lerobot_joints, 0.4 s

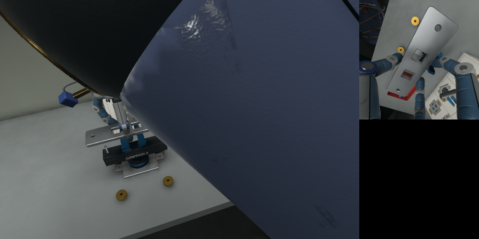R joints -28 42 -47 75 30 75 5, 598 3 187, 0 0 -100, 91 -41 0, 52, tips 0 -41 147, 25 17 145, -25 18 145. Torso joints 516. Camera 214 144 492, 62 -48 -62, -66 -75 -8
{"j1.pos": -27.9, "j2.pos": 42.1, "j3.pos": -46.9, "j4.pos": 75.2, "j5.pos": 30.2, "j6.pos": 75.3, "j7.pos": 5.1, "grip.pos": 37, "thumb_x.pos": 0.0, "thumb_y.pos": -41.2, "thumb_z.pos": 146.9, "index_x.pos": 24.9, "index_y.pos": 17.2, "index_z.pos": 145.2, "middle_x.pos": -25.3, "middle_y.pos": 17.6, "middle_z.pos": 145.3, "t1.pos": 516.3}

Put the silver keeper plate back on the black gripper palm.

{"j1.pos": -17.2, "j2.pos": 52.3, "j3.pos": -43.3, "j4.pos": 56.4, "j5.pos": 33.1, "j6.pos": 81.8, "j7.pos": 6.0, "grip.pos": 24, "thumb_x.pos": 0.0, "thumb_y.pos": -20.3, "thumb_z.pos": 140.8, "index_x.pos": 15.4, "index_y.pos": 6.8, "index_z.pos": 140.4, "middle_x.pos": -15.1, "middle_y.pos": 6.5, "middle_z.pos": 140.2, "t1.pos": 516.4}
